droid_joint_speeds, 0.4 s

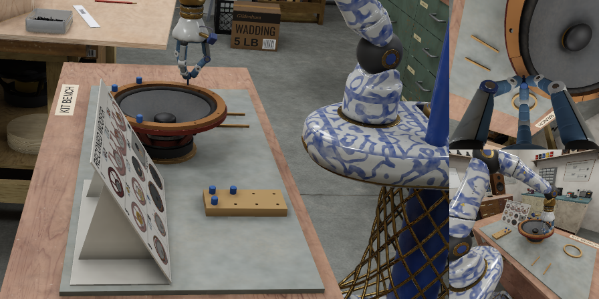R joints -13 32 -39 97 23 60 -37, 515 -128 175, 0 1 -100, 100 5 0, 9, tips 0 -12 146, 10 6 146, -11 7 146. Torso joints 579. Base. Camera 660 1609 796, -13 -89 -43, -99 11 7

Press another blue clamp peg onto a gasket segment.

[0.03, 0.03, 0.02, 0.03, 0.03, -0.06, -0.03, 1.00, 0.000, 0.000, 0.000, 0.000, 0.000, 0.000, 0.000, 0.000, 0.000, 0.000, 0.000, 0.000, 0.000]
